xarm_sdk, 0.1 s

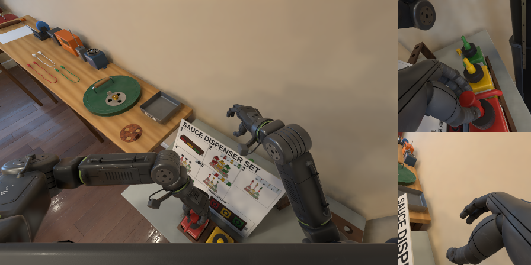R 456 -107 341, 35 25 -91, 90 20 40, 48, tips 12 10 104, 20 71 105, 5 71 105, -8 34 55, -18 33 50. L 211 13 199, -24 9 -97, 37 93 0, 22, tips 15 -21 105, 20 -56 105, 4 -56 105, -9 -36 47, -18 -35 43. Base. Head 0 55. Camera 125 1 768, 57 0 -82, 0 -100 0
right.set_servo_cartesian([455.5, -107.1, 340.8, 156.3, -8.8, 106.3])
right.set_gripper_position(509)
right.move_thumb(12.5, 9.9, 104.2)
right.move_index(20.1, 71.0, 105.3)
right.move_middle(5.2, 70.6, 105.2)
right.move_ring(-8.3, 33.9, 55.4)
right.move_little(-18.3, 33.1, 49.5)
left.set_servo_cartesian([211.5, 13.3, 199.4, 179.9, -14.7, 158.3])
left.set_gripper_position(235)
left.move_thumb(14.6, -20.7, 104.7)
left.move_index(19.6, -55.7, 105.4)
left.move_middle(4.2, -55.6, 105.4)
left.move_ring(-8.6, -36.3, 47.0)
left.move_little(-18.3, -35.0, 42.6)
base.move(0.0, 0.0, 0.0)
head.move(0.1, 55.0)

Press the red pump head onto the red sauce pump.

right.set_servo_cartesian([464.3, -159.3, 293.2, 160.4, 2.0, 119.5])
right.set_gripper_position(519)
right.move_thumb(12.5, 8.1, 104.1)
right.move_index(20.1, 70.6, 105.3)
right.move_middle(5.2, 70.3, 105.1)
right.move_little(-18.2, 33.1, 49.6)
left.set_servo_cartesian([211.5, 12.1, 201.4, 179.9, -14.7, 158.3])
left.set_gripper_position(299)
left.move_thumb(14.1, -15.7, 104.7)
left.move_index(19.6, -61.2, 105.4)
left.move_middle(4.2, -61.6, 105.4)
left.move_ring(-8.7, -35.4, 48.0)
left.move_little(-17.7, -34.2, 43.4)
